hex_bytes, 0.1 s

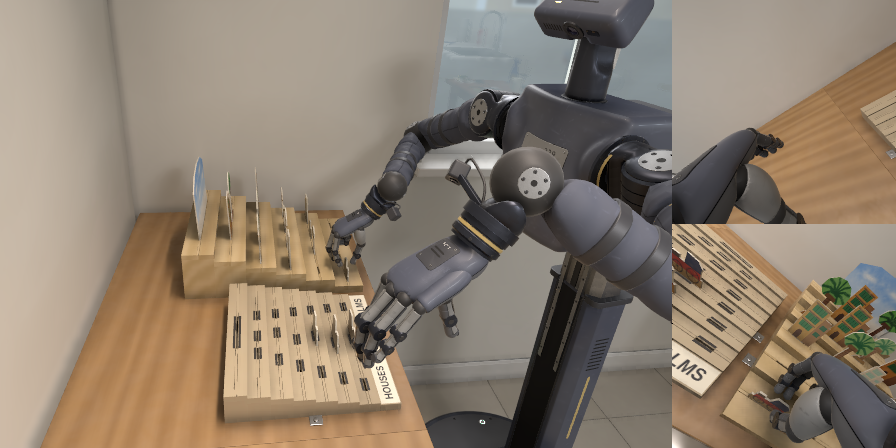R 63 667 1134, 0 100 0, -99 0 -15, 20, tips 15 29 125, 24 64 126, 6 64 125, -10 40 66, -22 39 59. L 106 386 485, 0 100 0, 95 0 31, 96, tips 15 12 123, 21 -106 124, 4 -106 125, -13 -107 122, -28 -104 102. Base. Camera 1549, 2 45 89, 100 -6 0

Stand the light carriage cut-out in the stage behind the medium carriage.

8037FD835800800800E91800800800800800800800800800800800800800800800800800800800800800000800800800800800800800800800800800800800800800800800800
